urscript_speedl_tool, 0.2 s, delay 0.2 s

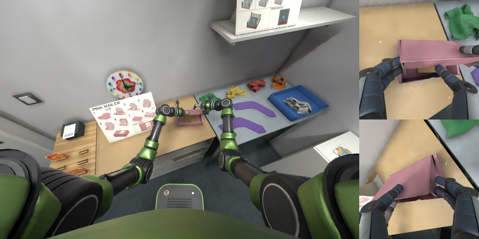R 152 745 577, -37 86 35, 88 44 -17, 65, tips 0 -42 146, 12 40 147, -12 40 146. L 18 753 549, 22 84 50, 98 -20 -10, 66, tips 0 42 146, 12 -41 146, -12 -41 146. Base. Camera 1686, 0 83 55, 100 0 0

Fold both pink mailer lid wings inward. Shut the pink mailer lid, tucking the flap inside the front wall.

speedl(in_tool([-0.054, 0.031, 0.031, 0.13, 0.07, -0.35]), a=5) # right
rq_move(130) # right
set_thumb([0.000, 0.000, 0.000]) # right
set_index([0.000, 0.000, 0.000]) # right
set_middle([0.000, 0.005, 0.003]) # right
speedl(in_tool([-0.061, -0.010, 0.029, -0.02, 0.11, 0.29]), a=5) # left
rq_move(153) # left
set_thumb([0.000, 0.000, 0.000]) # left
set_index([0.000, 0.000, 0.000]) # left
set_middle([0.000, 0.000, 0.000]) # left
set_base([0.000, 0.000, 0.00])
